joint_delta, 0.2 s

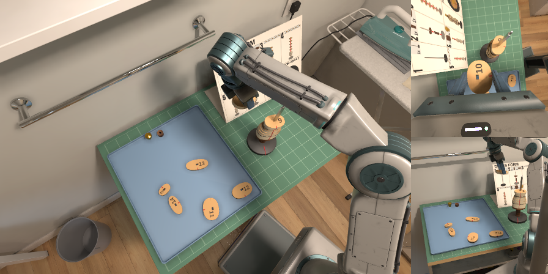R joints 42 41 51 66 -48 96 -70, 595 -222 308, -15 -31 -94, -95 30 6, 55. Torso joints 506. Camera 432 135 893, 26 -29 -92, -74 -68 1

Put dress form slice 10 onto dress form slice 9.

R487482464483506547583490
